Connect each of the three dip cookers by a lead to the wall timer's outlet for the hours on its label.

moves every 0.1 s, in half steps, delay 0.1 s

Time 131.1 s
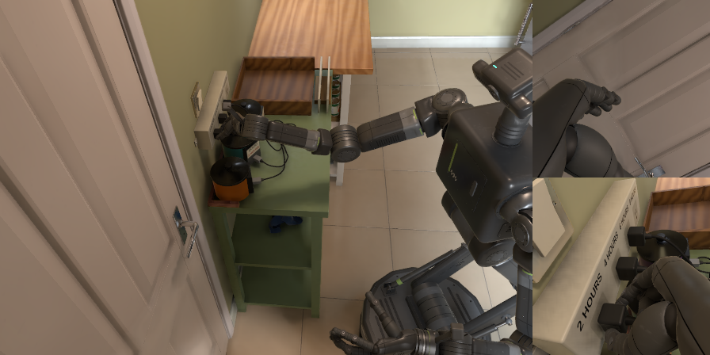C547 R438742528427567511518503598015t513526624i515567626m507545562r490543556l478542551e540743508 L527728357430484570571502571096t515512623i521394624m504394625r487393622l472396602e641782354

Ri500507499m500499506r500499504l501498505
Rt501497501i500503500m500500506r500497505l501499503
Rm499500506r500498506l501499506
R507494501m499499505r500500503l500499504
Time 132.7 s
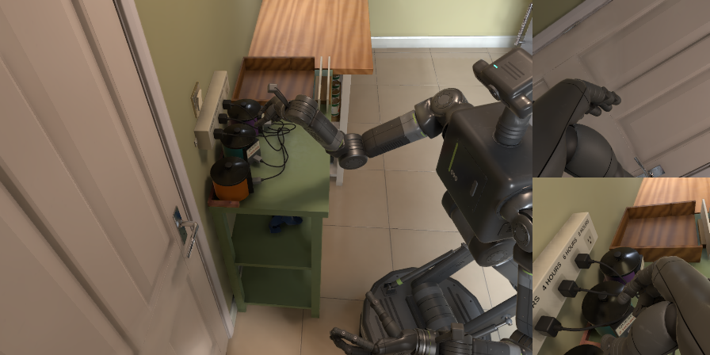C547 R474725524426567511518504598024t515520625i515575626m506544574r490541566l478539560e547756512 L527728357430484570571502571096t515512623i521394624m504394625r487393622l472396602e641782354

hold
hold
hold
hold
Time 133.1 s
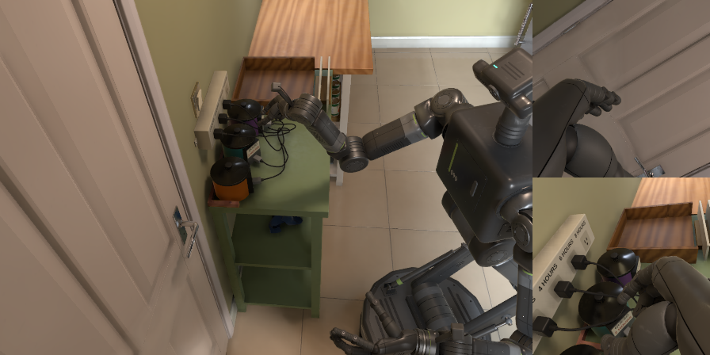C547 R476725524427567511518504598024t515520625i515575626m506544574r490541566l478539560e547757510 L527728357430484570571502571096t515512623i521394624m504394625r487393622l472396602e641782354

hold
hold
hold
hold
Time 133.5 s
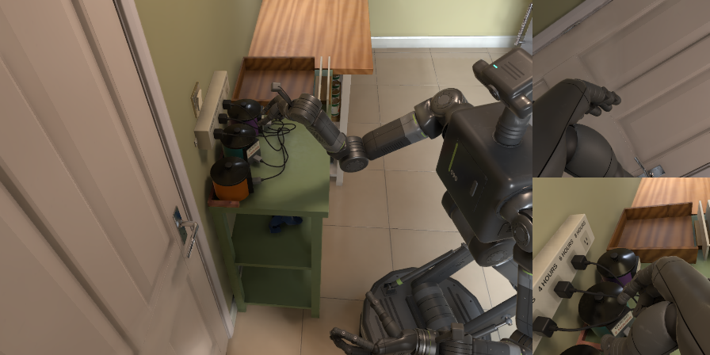C547 R476725524427567511518503598024t515520625i515575626m506544574r490541566l478539560e547757510 L527728357430484570571502571096t515512623i521394624m504394625r487393622l472396602e641782355

hold
hold
hold
hold
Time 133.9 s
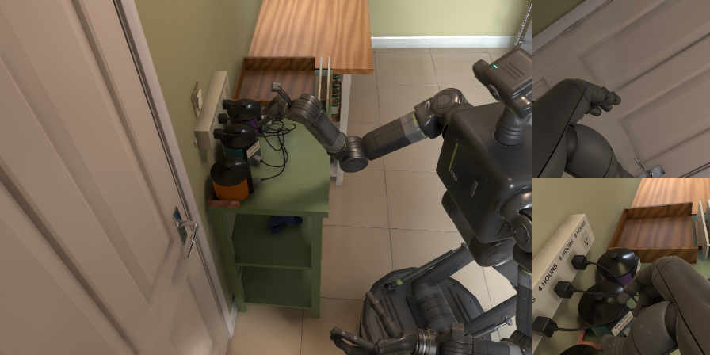C547 R476725524427567511518503598024t515520625i515575626m506544574r490541566l478539560e547757510 L527728357430484570571502571096t515512623i521394624m504394625r487393622l472396602e641782355

done
